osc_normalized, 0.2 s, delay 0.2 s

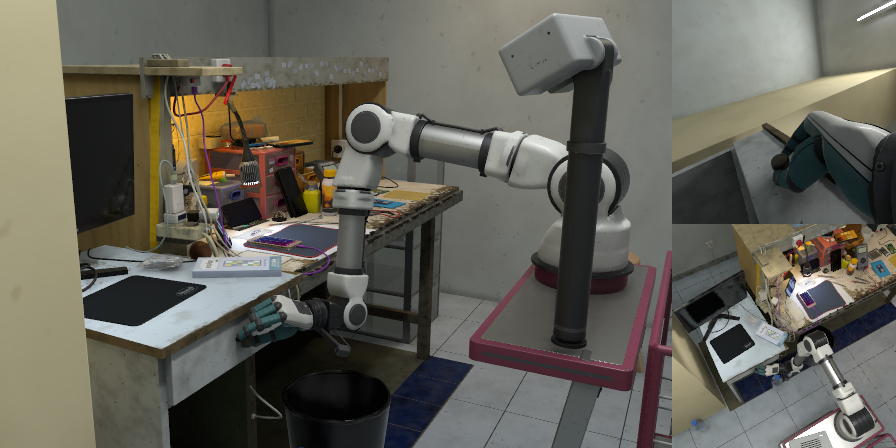R 816 180 -9, 65 67 -37, -20 61 76, 8, tips 15 31 124, 15 64 125, 7 44 70, -10 40 62. Camera 116 1158 505, 45 -86 -24, -89 -46 0

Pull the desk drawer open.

[-0.105, 0.001, -0.004, 0.000, 0.000, 0.000, 1.00, 0.003, 0.024, -0.009, 0.002, -0.020, -0.009, 0.000, 0.000, -0.011, 0.000, 0.006, -0.010]
